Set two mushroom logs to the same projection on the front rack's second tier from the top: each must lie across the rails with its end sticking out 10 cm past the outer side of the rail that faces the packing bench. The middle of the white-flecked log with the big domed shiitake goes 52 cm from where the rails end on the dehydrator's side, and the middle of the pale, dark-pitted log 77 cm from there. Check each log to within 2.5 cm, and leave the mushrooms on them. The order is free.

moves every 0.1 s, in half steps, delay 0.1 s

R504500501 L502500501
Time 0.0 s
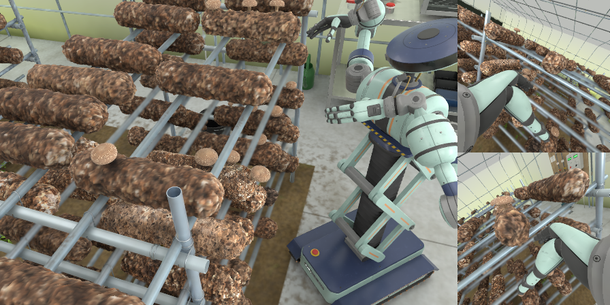C542 R584676615428552454452512587096t515488623i521606624m504606625r487607622e656698678 L583685503455552573588510547096t515512623i521394624m504394625r487393622e649706413

R499508498496500491500
R494524491488498478500
R487536491482494470500
R484540496479494468500
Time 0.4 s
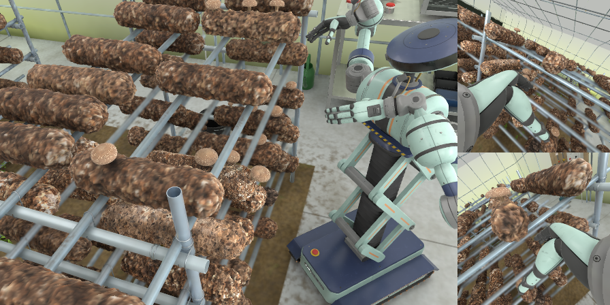C542 R583680613434556450453521586096t515488623i521606624m504606625r487607622e655696678 L583686503455552573588510547096t515512623i521394624m504394625r487393622e649706413

R482540503477494469500
R483540506476494471500
R484540508474492472500
R484542510473492474500
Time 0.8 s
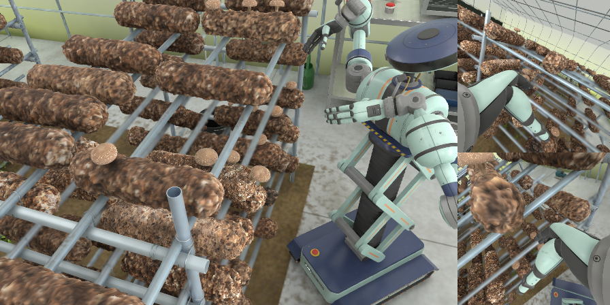C542 R579689613450560437456545578096t515488623i521606624m504606625r487607622e649699680 L583686503455552573588510547096t515512623i521394624m504394625r487393622e649706413

R488548511473494474500
R497554513475496476500
R505558511477496475500
R513562509478496473500e501528502
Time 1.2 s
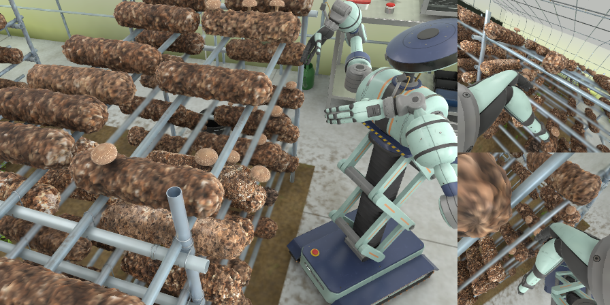C542 R577699614464554424463567564096t515488623i521606624m504606625r487607622e647709682 L583686503456552573588510547096t515512623i521394624m504394625r487393622e649706413

R517564508480496470500e502520499
R517564508484496469500e502514501
R516564504486496469500e498506501 Le498514499
R517562502488496468500e492500502
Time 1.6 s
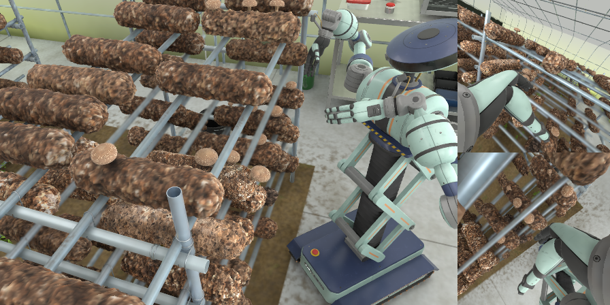C542 R581714614480548414480584551096t515488623i521606624m504606625r487607622e654719681 L583686503456552573588510547096t515512623i521394624m504394625r487393622e649706413

R516560500488496468500
R516560500489496466500
R514558498491496465500
R514556496493496465500e464474513
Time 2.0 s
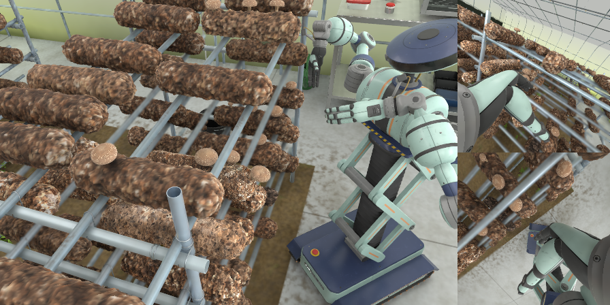C542 R584725614492543410498590544096t515488623i521606624m504606625r487607622e657720680 L583686503455552573588510547096t515512623i521394624m504394625r487393622e649706413

R510554491495494464500e449474517
R507554488499494463500e433470520
R504554482501492465500
R502554477502492467500
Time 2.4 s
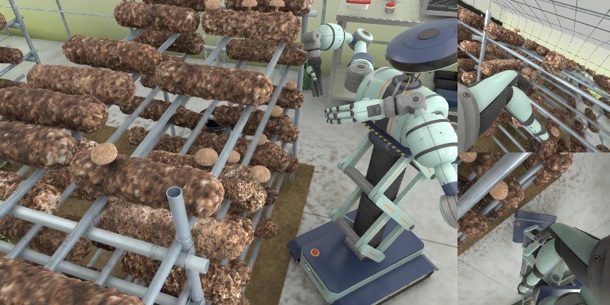C542 R586737611507541409520589541096t515488623i521606624m504606625r487607622e653716681 L583685503455552573588510547096t515512623i521394624m504394625r487393622e649706413

R495554466504492468500
R485558452505490472500
R482564439504490476500
R486570429501488481500e344506497
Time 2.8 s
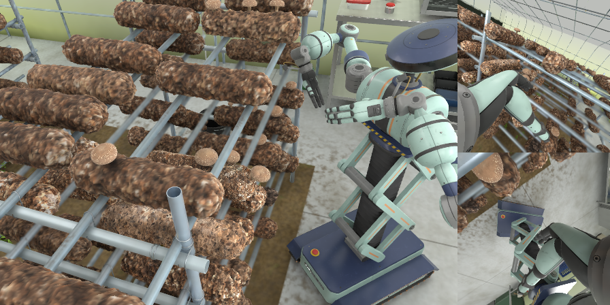C542 R584750601524539411537581545096t515488623i521606624m504606625r487607622e631710684 L583686503455552573588510547096t515512623i521394624m504394625r487393622e649706413

R492556446501492487500
R500526475501496496500
hold
hold
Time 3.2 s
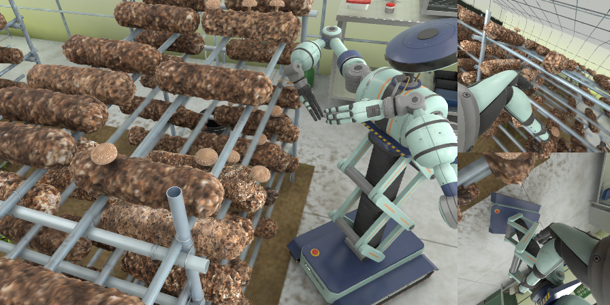C542 R583758593530538412540578547096t515488623i521606624m504606625r487607622e618711684 L583686503456552573588510547096t515512623i521394624m504394625r487393622e649706413

hold
hold
R499498502
hold
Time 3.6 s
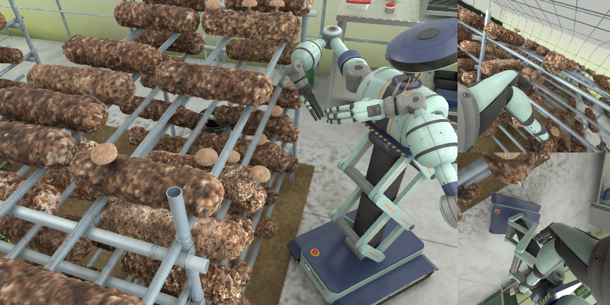C542 R583758593530538412540578547096t515488623i521606624m504606625r487607622e619711684 L583686503455552573588510547096t515512623i521394624m504394625r487393622e649706413

R503496503
hold
hold
hold
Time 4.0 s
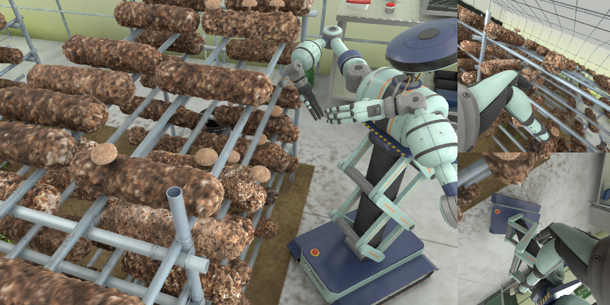C542 R583757594530538412540578547096t515488623i521606624m504606625r487607622e619711684 L583686503455552573588510547096t515512623i521394624m504394625r487393622e649706413

R501498502 L502496501
R502488501e470494495 L505486503e496502499
R503470503e470476495 L505468503e496486499
R503454503e470462495 L505452503e494470502
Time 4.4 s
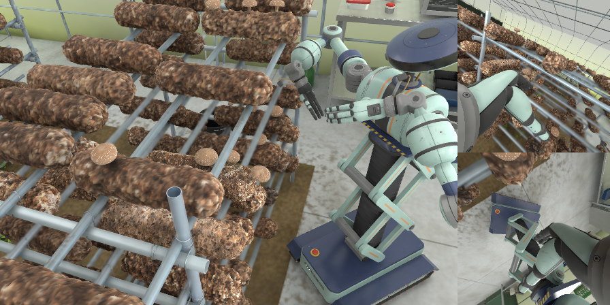C542 R583756594530538412540578547096t515488623i521606624m504606625r487607622e619710684 L583684503455552573588510547096t515512623i521394624m504394625r487393622e649705413

R503448503e470460495 L505446503e492466502
R502454501e468464496 L502452501e494472500
R502460501e468462496 L502458501e498474499
R502470501e466464496 L502468501e499480498
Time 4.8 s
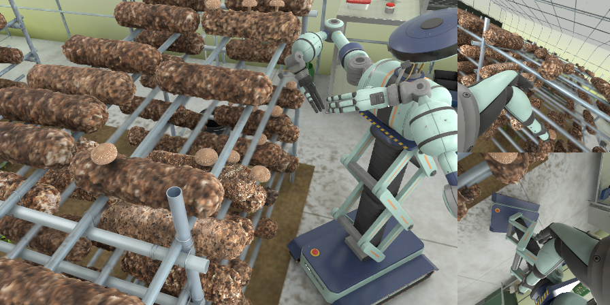C542 R583746594530538412540579547096t515488623i521606624m504606625r487607622e619702684 L583674503456552573588510547096t515512623i521394624m504394625r487393622e648696414

R502484501e468476496 Le499496496
L505494503
hold
hold
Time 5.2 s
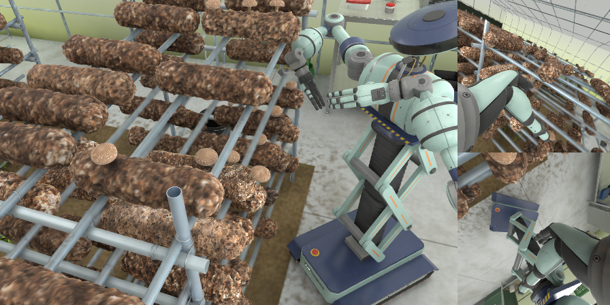C542 R583743594530538412540579547096t515488623i521606624m504606625r487607622e619696684 L583671503455552573588510547096t515512623i521394624m504394625r487393622e649691413

hold
R503498503
Rt517509502i501507497m500503500r500501500
Rt548539497i502520490m500516497r499508497
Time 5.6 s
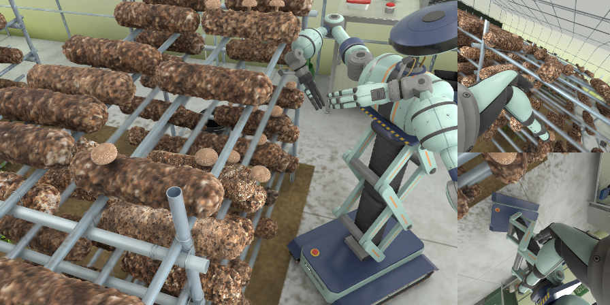C542 R583743594530538412540578547096t515488623i521606624m504606625r487607622e619696684 L583671503455552573588510547096t515512623i521394624m504394625r487393622e649691413

Rt560569479i504529482m500529491r498521491
Rt538589459i505531476m500538481r497526486
Rt499580455m500530481r496527481
Rt481551470m501515488
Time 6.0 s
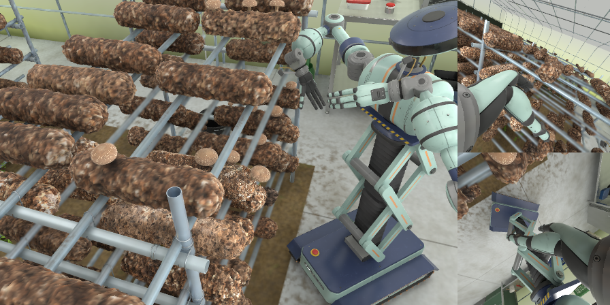C542 R583743594530538412540578547058t580566597i526636605m504642613r485630611e619696684 L583671503455552573588510547096t515512623i521394624m504394625r487393622e649691413

Rt481523486m501507493r498510491
Rt490509495i500504495r499505495
Rt494503499i499498502m500492507r501493506
Ri497489511m499487512r503488511
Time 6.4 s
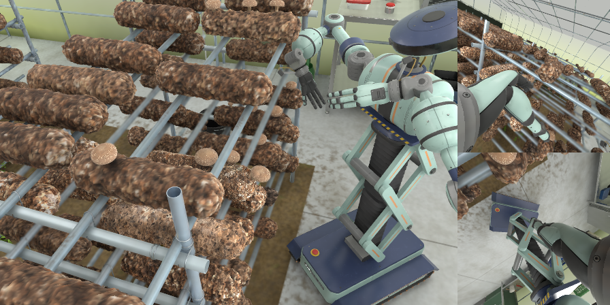C542 R583743594530538412540578547029t559603575i526640601m505653603r482644598e619696684 L583671503455552573588510547096t515512623i521394624m504394625r487393622e649691413

Ri497490509m499487511r503488511
Ri497490508m499486510r502487510
Ri498489507m500486509r501486509
Ri499489507m500485508r501486508
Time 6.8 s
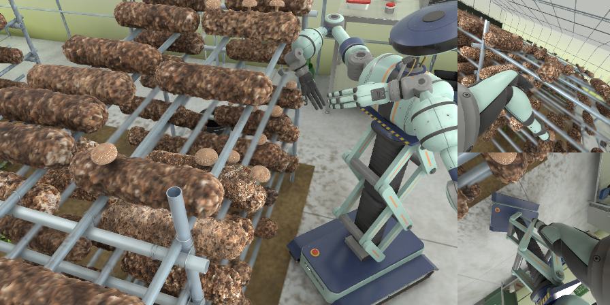C542 R583743594530538412540578547012t555603575i523625614m504635618r486628613e619696684 L583671503455552573588510547096t515512623i521394624m504394625r487393622e649691413

Ri499488506m500485507r501485507
Ri500491504m500488505r501486506
Rm500490503r501489504
Ri500496502m500493501r500493502
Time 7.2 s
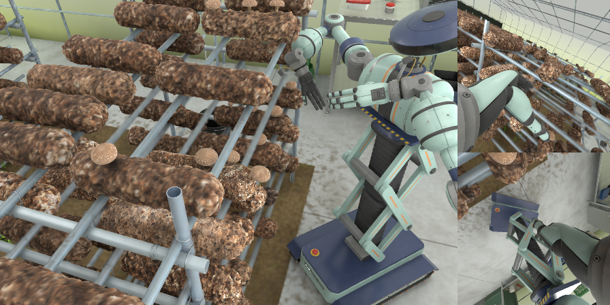C542 R583743594530538412540578547000t556603575i522610622m504616626r487608622e619696684 L583671503455552573588510547096t515512623i521394624m504394625r487393622e649691413

Rm500495500r500495500
Ri500499500m500495500r500496500
Rm500495500r500496500
Ri500501500m500495500r500495500
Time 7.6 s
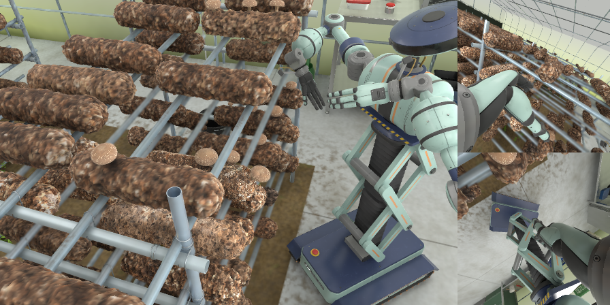C542 R583743594530538412540578547000t556603575i522607623m504610627r487602623e619696684 L583671503455552573588510547096t515512623i521394624m504394625r487393622e649691413

Ri500499501m500495500
Rm500495499r500496499
R507500502i499500500m500495499r500496499
Ri500501499m500496499r500496499
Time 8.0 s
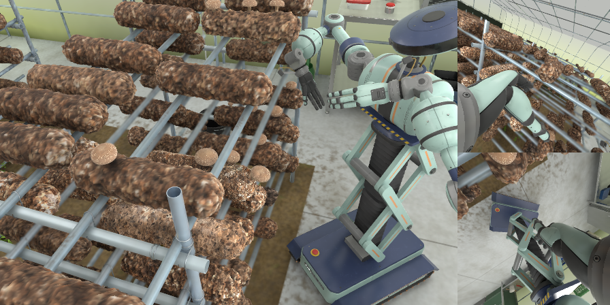C542 R583743594530538412540578547000t556603575i522607624m504603626r487597622e619696684 L583671503455552573588510547096t515512623i521394624m504394625r487393622e649691413

hold
R502498501
hold
R501510498499500502500
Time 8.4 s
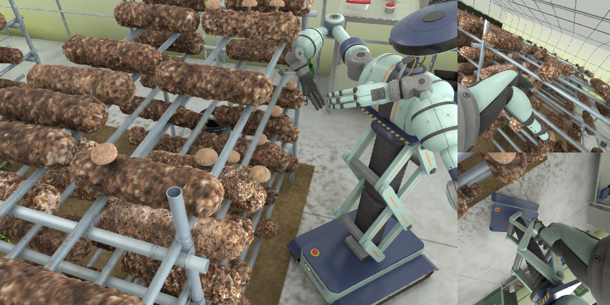C542 R583743594530538412540578547000t556603575i521604625m504600625r487594621e619696684 L583671503455552573588510547096t515512623i521394624m504394625r487393622e649691413

R499532488497500503500
R494548477495498503500
R485554465495496505500
R473550453496492509500 L501498502
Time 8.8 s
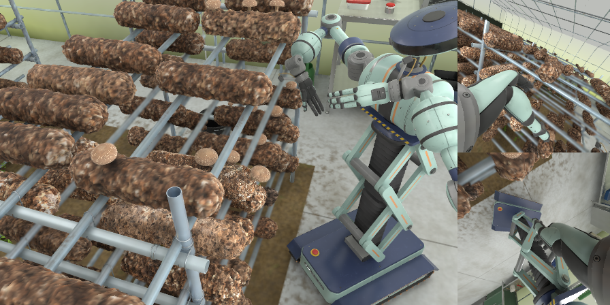C542 R581751589530536412537581545000t556603575i521604625m504600625r487594621e613696683 L583671503455552573588510547096t515512623i521394624m504394625r487393622e649691413

R466546441495488514500
R463536431494484518500 L502498501
R462524427494480524500
R461514423493478527500
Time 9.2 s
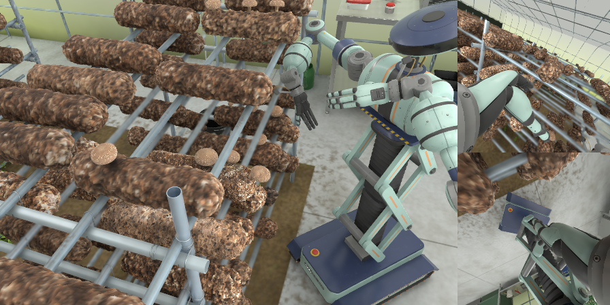C542 R574759575536536414521587545000t556603575i521604625m504600625r487594621e593701677 L583671503455552573588510547096t515512623i521394624m504394625r487393622e649691413

R464510418491478529500
R468510409487478528500
R472514400483480529500
R479516394480482528500e409530420
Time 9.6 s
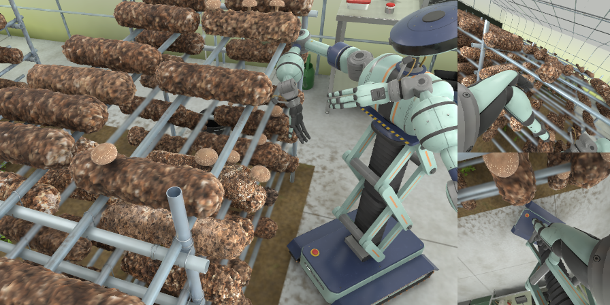C542 R567762559542536417499592540000t556603575i521604625m504600625r487594621e579705668 L583671503455552573588510547096t515512623i521394624m504394625r487393622e649691413

R484514391476484527500e416526416
R486508392474484525500
R487502396475486523500
R486486400475488523500
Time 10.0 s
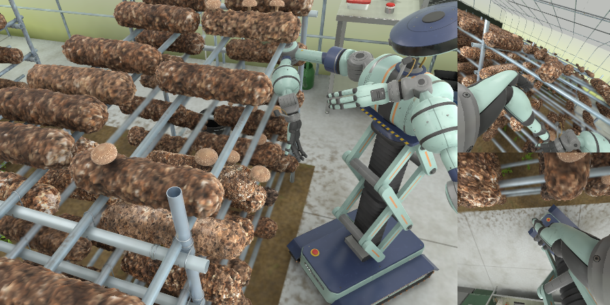C542 R564764536547530417478595522000t556603575i521604625m504600625r487594621e564711654 L583671503455552573588510547096t515512623i521394624m504394625r487393622e649692413

R483476405473490524500
R483464409471490524500
R481456412471492524500
R482454416471496522500
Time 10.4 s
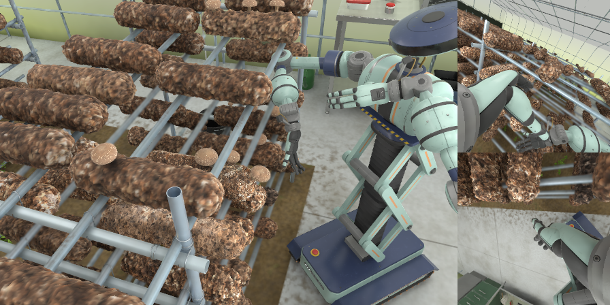C542 R560758515550521416461592501000t556603575i521604625m504600625r487594621e555715640 L583671503455552573588510547096t515512623i521394624m504394625r487393622e649691413

R487462425468498519500
R491474440471500516500
R496490462478502510500
R501496481485502506500e496516478
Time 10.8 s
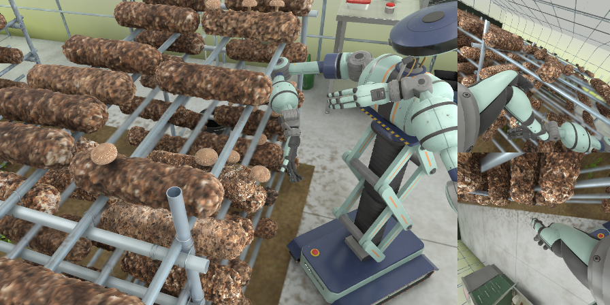C542 R557751500549509413449584480000t556603575i521604625m504600625r487594621e551720630 L583671503455552573588510547096t515512623i521394624m504394625r487393622e649691413

R502500493e496504485
R504498499
hold
hold
hold
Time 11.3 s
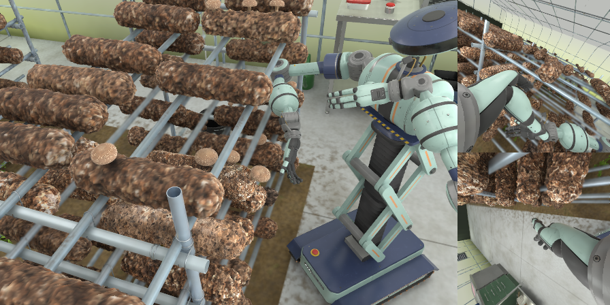C542 R556751499548506413449583478000t556603575i521604625m504600625r487594621e551721629 L583671503455552573588510547096t515512623i521394624m504394625r487393622e649691413

hold
R506500500
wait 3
R506494500 L503492503
R506480500e495484487 L503480503e496496499
R504462501e495466487 L505462503e498480499
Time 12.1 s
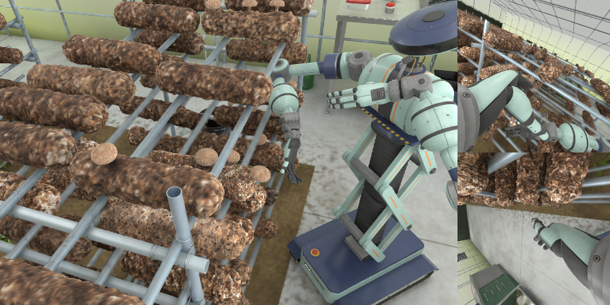C542 R557750499548507413449583478000t556603575i521604625m504600625r487594621e551720629 L583670503455552573588510547096t515512623i521394624m504394625r487393622e649690413

R504448501e495454487 L505448503e496468499
R506450500e495456487 L505448503e494468502
R506456500e496462486 L505454503e494474500
R504468501e496464486 L502466501e498480499
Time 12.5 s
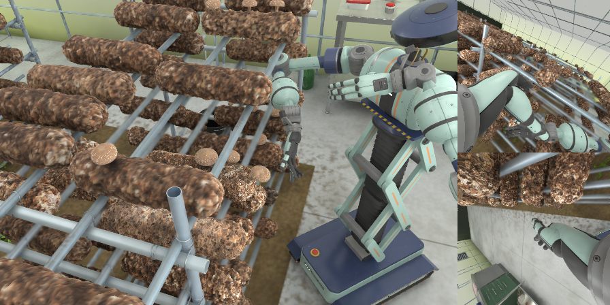C542 R556741499548507413448583478000t556603575i521604625m504600625r487594621e551712629 L583661503455552573588510547096t515512623i521394624m504394625r487393622e648682414

R504480501e496474486 L502478501e501490496
hold
R506502500 L505500503
hold
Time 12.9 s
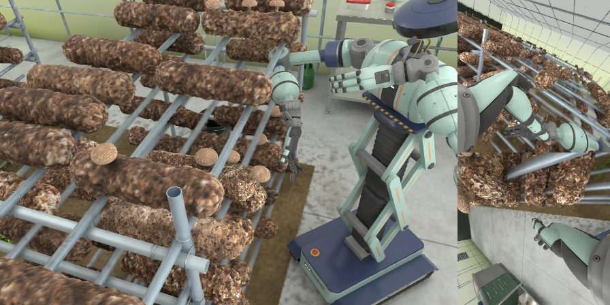C542 R556737499548507413449583478000t556603575i521605625m504600625r487594621e551707629 L583657503455552573588510547096t515512623i521394624m504394625r487393622e649677413

hold
hold
Re499514490
Re507540488
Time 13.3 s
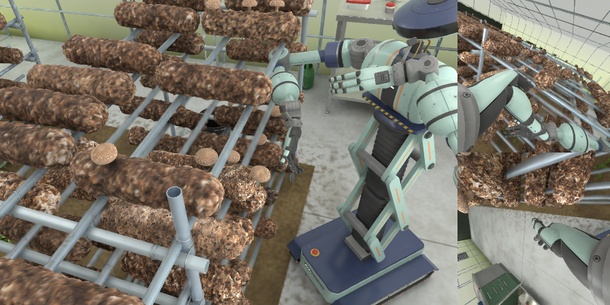C542 R556737499548507413449583478000t556603575i521605625m504600625r487594621e551707629 L583657503455552573588510547096t515512623i521394624m504394625r487393622e649677413

Re513558488
Re515560486
Re518562483
Re520564480
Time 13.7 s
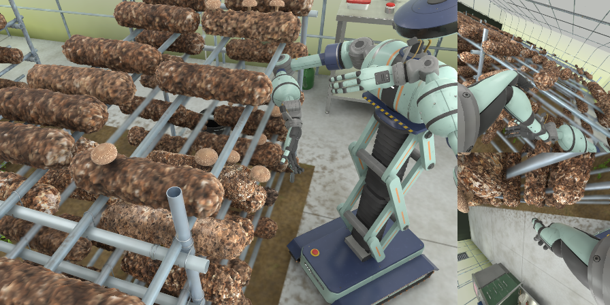C542 R556737499548507413449583478000t556603575i521605625m504600625r487594621e554716629 L583657503455552573588510547096t515512623i521394624m504394625r487393622e649677413

Re523566477
Re526566473
Re527564470
Re530564465
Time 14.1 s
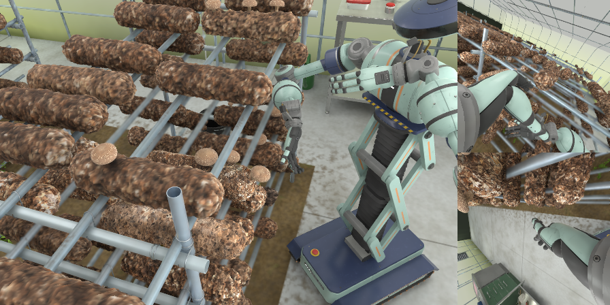C542 R556737499548507413449583478000t556603575i521605624m504600625r487594621e561732627 L583657503455552573588510547096t515512623i521394624m504394625r487393622e649677413

R504500501e533566460
Re536564455
Re539562451
R504498499e539560444
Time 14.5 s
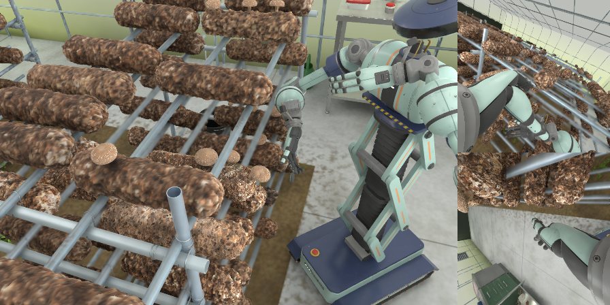C542 R557737499548507413448583478000t556603575i521605624m504600625r487594621e567743622 L583657503455552573588510547096t515512623i521394624m504394625r487393622e649677413

Re542556439
Re543552435
Re546546432
Re547542428
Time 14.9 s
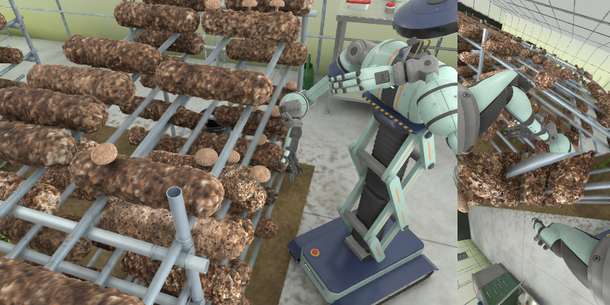C542 R556737499548506413448583478000t556603575i521605624m504600625r487594621e580758610 L583657503455552573588510547096t515512623i521394624m504394625r487393622e649677413

R504498501e546536424
R504500501502500499500e545532420
Re538522424
hold
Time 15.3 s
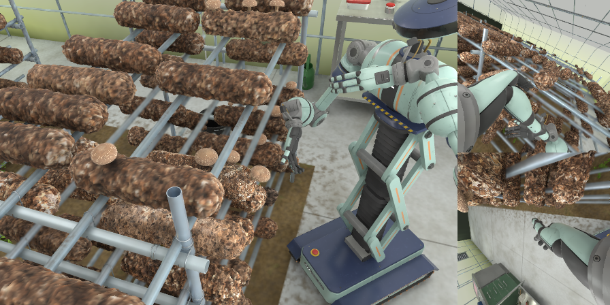C542 R556737499548507413448583478000t556603575i521605624m504600625r487594621e589764599 L583657503455552573588510547096t515512623i521394624m504394625r487393622e649677413

hold
hold
R493492504496504499500 L495514489513496493500t500499500i500501500m500501500r500501500
R483488506491510498500e489494505 L489534472528494482500t500496501i500504501m500504500r500505500
